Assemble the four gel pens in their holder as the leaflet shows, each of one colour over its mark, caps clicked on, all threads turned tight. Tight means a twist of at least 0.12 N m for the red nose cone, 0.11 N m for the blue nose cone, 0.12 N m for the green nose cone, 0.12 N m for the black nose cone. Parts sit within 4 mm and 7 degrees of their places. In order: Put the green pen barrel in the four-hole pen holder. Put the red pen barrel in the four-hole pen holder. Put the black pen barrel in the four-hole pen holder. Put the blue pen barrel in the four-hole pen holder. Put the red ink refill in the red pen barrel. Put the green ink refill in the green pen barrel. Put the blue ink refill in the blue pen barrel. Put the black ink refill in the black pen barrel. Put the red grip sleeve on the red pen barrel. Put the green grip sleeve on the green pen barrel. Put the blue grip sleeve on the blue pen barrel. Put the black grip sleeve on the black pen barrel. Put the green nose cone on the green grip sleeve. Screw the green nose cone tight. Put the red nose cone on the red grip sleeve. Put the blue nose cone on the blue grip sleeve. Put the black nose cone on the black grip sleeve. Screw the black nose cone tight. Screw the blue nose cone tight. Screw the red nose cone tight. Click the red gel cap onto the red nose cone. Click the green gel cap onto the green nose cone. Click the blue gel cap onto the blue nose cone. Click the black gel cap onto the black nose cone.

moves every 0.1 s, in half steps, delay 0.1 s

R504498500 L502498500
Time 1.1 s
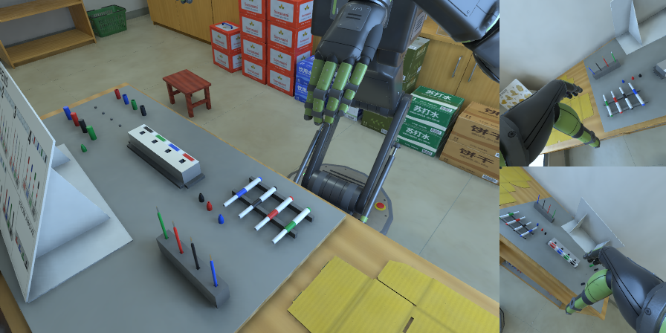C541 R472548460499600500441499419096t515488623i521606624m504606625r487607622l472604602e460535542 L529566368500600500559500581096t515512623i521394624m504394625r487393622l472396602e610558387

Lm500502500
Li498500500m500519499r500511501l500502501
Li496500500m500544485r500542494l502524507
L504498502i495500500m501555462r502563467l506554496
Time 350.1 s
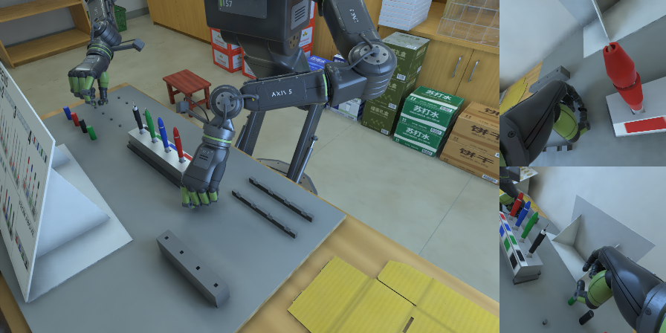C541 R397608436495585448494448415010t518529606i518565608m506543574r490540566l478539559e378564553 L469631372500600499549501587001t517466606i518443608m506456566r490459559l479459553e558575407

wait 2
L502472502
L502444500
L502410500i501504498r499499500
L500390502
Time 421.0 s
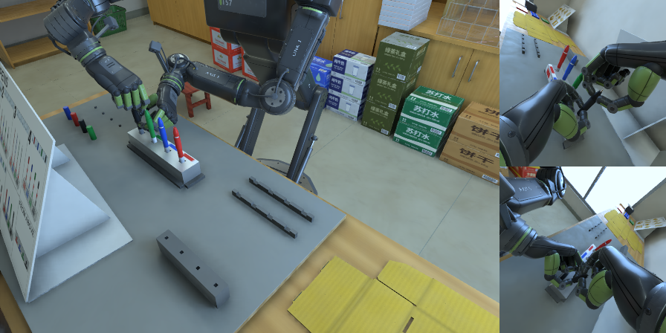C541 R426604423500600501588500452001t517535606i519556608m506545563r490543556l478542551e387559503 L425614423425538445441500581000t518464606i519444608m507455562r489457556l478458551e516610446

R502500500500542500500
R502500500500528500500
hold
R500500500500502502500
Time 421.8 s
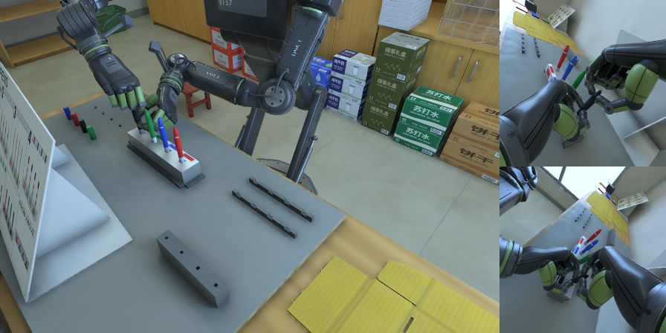C541 R425604423500600500573500431001t516535606i519557608m506545563r490543556l478542551e384559508 L425614423425538445441500581000t518464606i519444609m507455562r489457556l478458551e516610446

R500500500500524500500
R502500500500510500500
hold
hold
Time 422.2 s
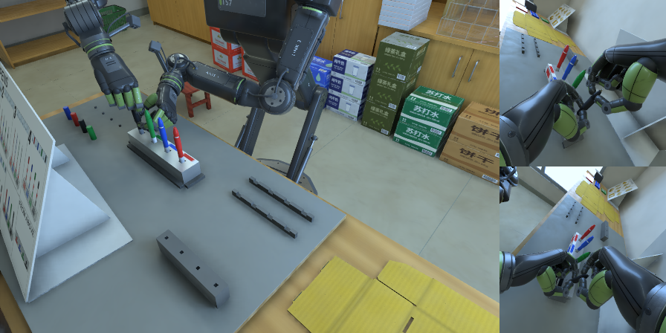C541 R425604423501600500561499421001t516535606i519557608m506545563r490543556l478542551e383558510 L425614423425538445441500581000t518463606i519443609m507455562r489457556l478458551e516610446

R500500502502520502500
R500500502502536502500e496486506
R500500502500526500500
R500500500500510500500
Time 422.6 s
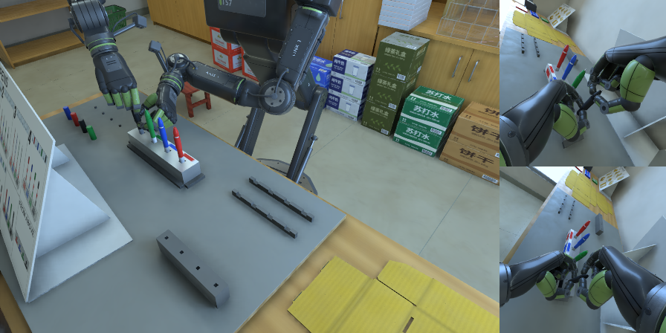C541 R425604423500600500548500412001t516535606i519557608m506545563r490543556l478542551e382557511 L425614423425538445441500581000t517463606i519443609m507455562r489457556l478458551e516610446

hold
hold
hold
L502498500500500500500
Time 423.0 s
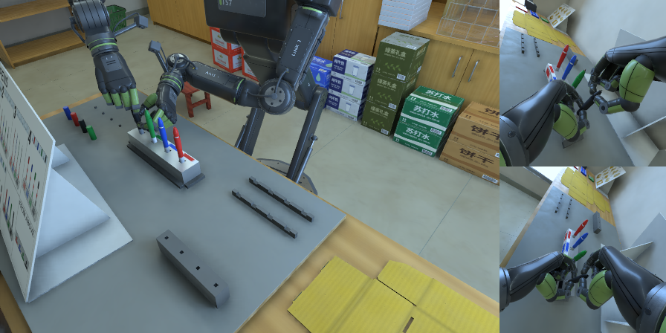C541 R425604423501600500547500412001t516535606i519557608m506545563r490543556l478542551e382556512 L425614423425538446441500581000t517463606i519443609m507455562r489457556l478458551e515610446

hold
hold
hold
Rt507525482i505476481 Lt504479488i506524478
Rt507522485i505480484 Lt501491496i502512493
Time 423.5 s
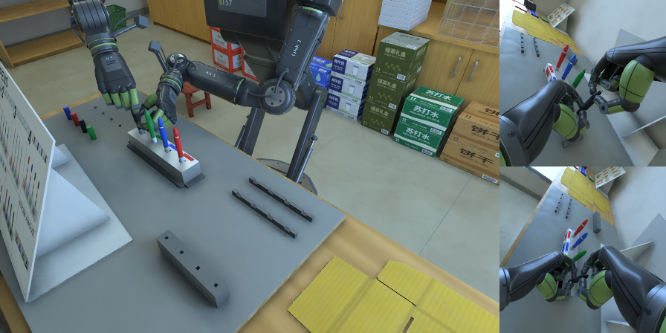C541 R425604423501600500546500411001t516535606i519557608m506545563r490543556l478542551e382556512 L424614423425538446441500581000t517463606i519443609m507455562r489457556l478458551e516610446

Rt506518489i503483488 Lt500501500i500499500
Rt506515491i503486491 Lt500503500i499497500
Rt504513492i502488492 L502498500t500505501i499495499
Rt503512493 Lt500507501i499493499m500501504r500502504l500501503
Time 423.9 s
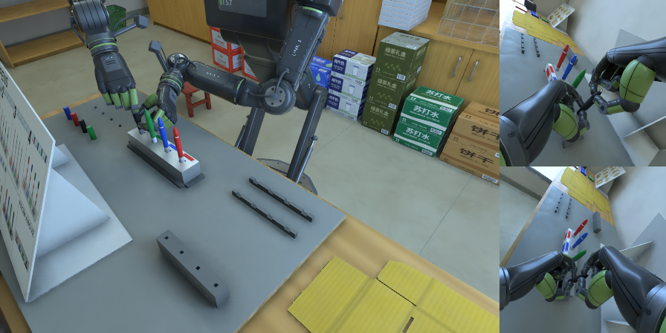C541 R425604423501600500546500411001t519535606i518556608m506545563r490543556l478542551e382556512 L425614423425538446441500581002t517465606i518441609m507455562r489457556l478458551e516610446

Rt501511494i501490493 Lt500504501i499495499m500501506r500501504
Rt501510495i499490493 Lt500501500i499498499m500500506r500502507l501502506
Rt501509495i500490494 Lm500500506r500500504
Rt501509496i502491495 Li500501500m500500506r500499503l500500503
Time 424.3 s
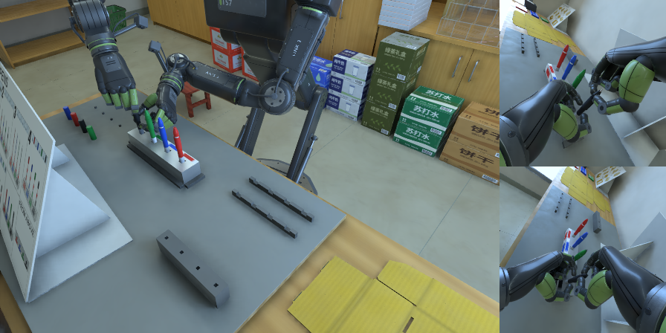C541 R425604423500600500546500411001t520535606i518556608m506545563r490543556l478542551e382556512 L425614423425538446441500581009t517470606i518436608m507456569r490459562l478460556e516610446

Lr500500502l500500502
hold
hold
Rt501505498i501494497 L521498514i500501500r500501501l501500501e515514513
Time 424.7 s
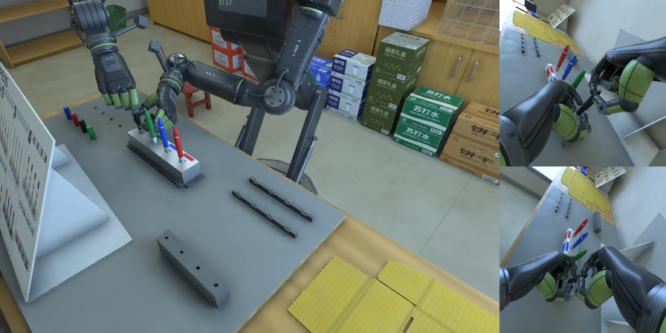C541 R425604423500600500546500411001t520534606i519556608m506545563r490543556l478542551e382556512 L425614423425538446441500581008t517470606i518436608m507456574r490459564l478461558e515610446

Rt500501500i500499500 L542498525t500501500i500499500e532528525
Rt500498500i500502500 L554494526500504494500r500500501e544530524
R504494502t500496501i500504500 L555488516499510488500r500500501e551522510
R504474500t500494501i499508500m500499502r500499501l500499501 L560474497498524474500
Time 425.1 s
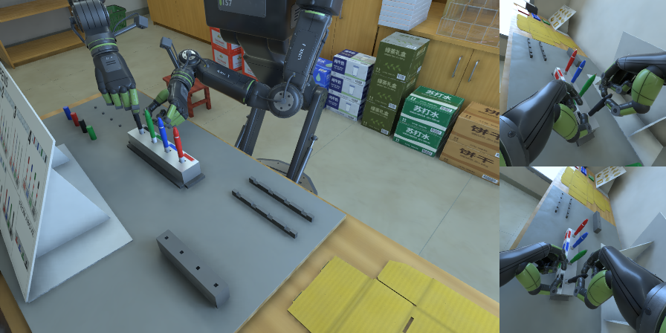C541 R425604423500600500546500411003t520533606i519558608m506545563r490543556l478542551e382556512 L433613427425541447443502582009t517470606i518435608m507456574r490459565l479461559e522615449

R502452500t499497500i499505500m500499505r500499502 L566460477499536460500
R504446498t498499500i499504500m500498507r500498506l501498505 L571452465500544452500
R504454500m500499507r500500505l500499504 L573450464498548448500e575450408
R502472500t499500500m500500506r500499503 L573450464498550448500e572436405
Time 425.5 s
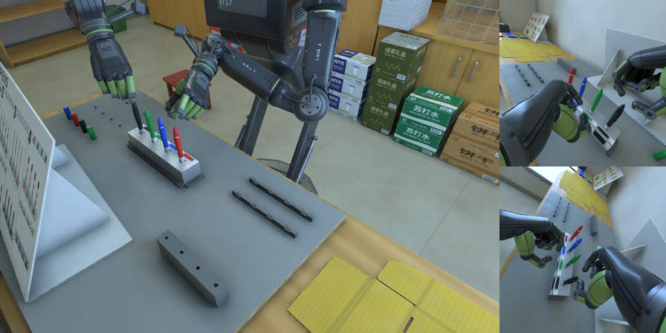C541 R425595423500600500546500411010t519529607i518564608m506543569r490541560l479540554e382553511 L447606423429563467470515594009t517470606i518435608m507456574r490460566l479461559e536613439

R500488502r500500502l501498503 L573448466498550446500e569428413
Rm500500502r500500502l501499503 L571450467498550446500e564420425
Rm500500501r500500502 L571450467498550446500
Rr500500502l500500502 L571452467500550444500
